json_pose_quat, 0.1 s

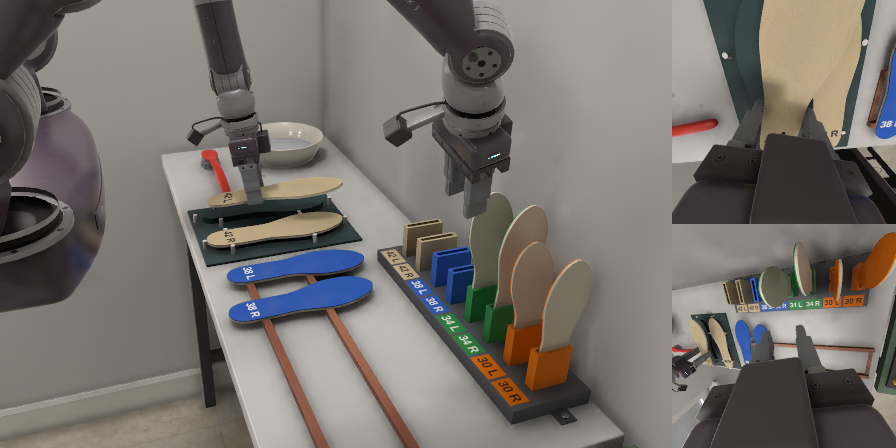R 581 -133 249, 21 31 -93, 7 -95 -30, 34. L 421 361 70, 14 -5 -99, -27 -96 1, 56. Base. Camera 169 -790 598, 30 84 -46, 94 -34 0
{"right": {"position": [0.581, -0.133, 0.249], "rotation": [0.157, -0.981, -0.020, -0.110], "gripper": 0.034}, "left": {"position": [0.421, 0.361, 0.070], "rotation": [0.016, 0.988, -0.135, 0.072], "gripper": 0.056}, "base": [0.000, 0.000, 0.000]}

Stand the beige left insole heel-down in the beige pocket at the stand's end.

{"right": {"position": [0.556, -0.078, 0.255], "rotation": [0.236, -0.966, -0.031, -0.097]}, "left": {"position": [0.429, 0.344, 0.080], "rotation": [0.028, 0.971, -0.208, 0.112], "gripper": 0.052}}
